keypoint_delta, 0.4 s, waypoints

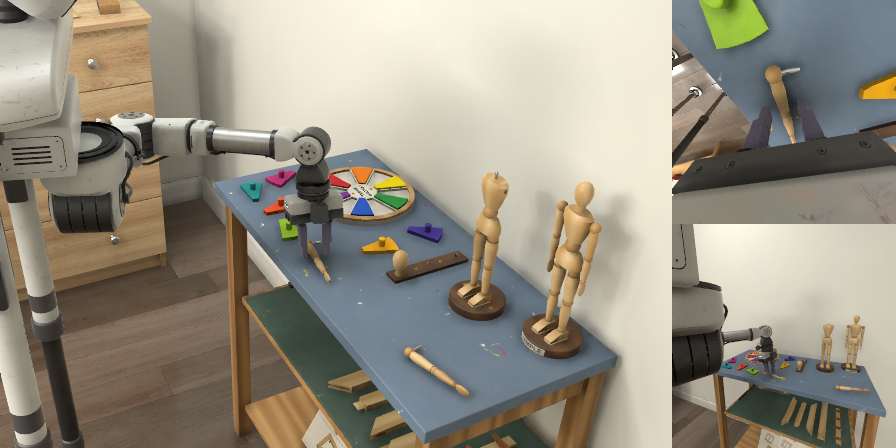R -7 970 1440, 6 99 -16, 94 0 34, 37. Base. Camera 993, 2 53 85, 100 -4 0

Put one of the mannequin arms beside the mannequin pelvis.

R500507500535500512466500487
